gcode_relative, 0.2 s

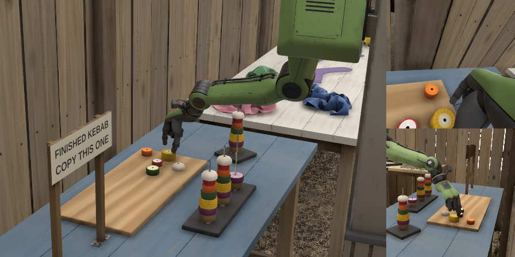R 509 -384 62, 16 14 -98, 67 -74 0, 34, tips 15 13 124, 15 81 126, 7 44 74, -10 40 66. Base. Camera -91 1356 802, 27 -90 -35, -95 -30 3

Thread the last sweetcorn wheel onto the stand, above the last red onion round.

G91 G1 X0.0 Y-0.1 Z-18.1 A-0.1 B0.0 C0.8 S30.3
M100 (thumb) 0.0 3.8 0.0
M100 (index) -0.1 -4.6 0.1
